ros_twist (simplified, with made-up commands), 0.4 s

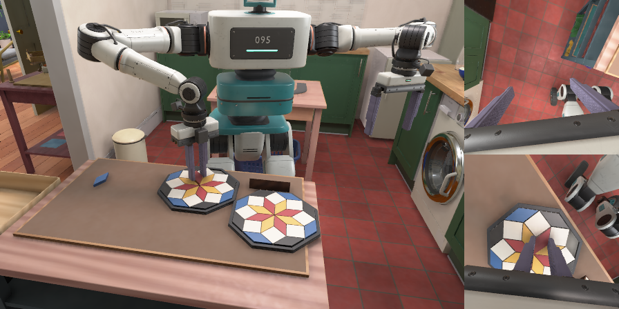R 361 -217 37, 0 0 -100, -49 87 0, 28. L 350 360 166, 0 0 -100, 20 -98 0, 128. Base. Camera 1180 -199 545, -88 9 -48, 10 100 1

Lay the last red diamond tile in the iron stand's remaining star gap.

right_twist: {linear: {x: 0.000, y: 0.000, z: -0.006}, angular: {x: 0.00, y: 0.00, z: 0.00}}
right_gripper: {position: 0.043}
left_twist: {linear: {x: 0.000, y: 0.000, z: 0.000}, angular: {x: 0.00, y: 0.00, z: 0.00}}
left_gripper: {position: 0.128}
cmd_vel: {linear: {x: 0.000, y: 0.000}, angular: {z: 0.000}}
